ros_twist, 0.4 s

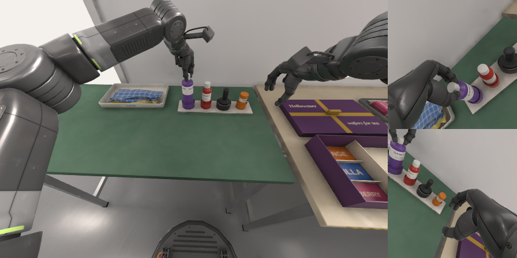R 514 -243 1033, 18 2 -98, 98 10 18, 51, tips 15 14 125, 24 79 125, 7 79 125, -10 40 66, -22 39 59. L 670 44 1012, 1 1 -100, -98 21 -1, 17, tips 15 -30 124, 24 -61 125, 7 -63 125, -10 -43 56, -22 -42 51. Base. Camera 153 1 1272, 66 2 -75, 3 -100 -1

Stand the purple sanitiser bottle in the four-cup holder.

right_twist: {linear: {x: 0.000, y: 0.000, z: 0.000}, angular: {x: 0.00, y: 0.00, z: 0.00}}
right_gripper: {position: 0.050}
right_thumb: {thumb_x: 0.000, thumb_y: 0.000, thumb_z: 0.000}
right_index: {index_x: 0.000, index_y: 0.000, index_z: 0.000}
right_middle: {middle_x: 0.000, middle_y: 0.000, middle_z: 0.000}
right_ring: {ring_x: 0.000, ring_y: 0.000, ring_z: 0.000}
right_little: {little_x: 0.000, little_y: 0.000, little_z: 0.000}
left_twist: {linear: {x: 0.001, y: -0.002, z: -0.014}, angular: {x: 0.00, y: 0.00, z: 0.00}}
left_gripper: {position: 0.003}
left_thumb: {thumb_x: 0.000, thumb_y: 0.000, thumb_z: 0.000}
left_index: {index_x: 0.000, index_y: 0.000, index_z: 0.000}
left_middle: {middle_x: 0.000, middle_y: 0.000, middle_z: 0.000}
left_ring: {ring_x: 0.000, ring_y: 0.000, ring_z: 0.000}
left_little: {little_x: 0.000, little_y: 0.000, little_z: 0.000}
cmd_vel: {linear: {x: 0.000, y: 0.000}, angular: {z: 0.000}}
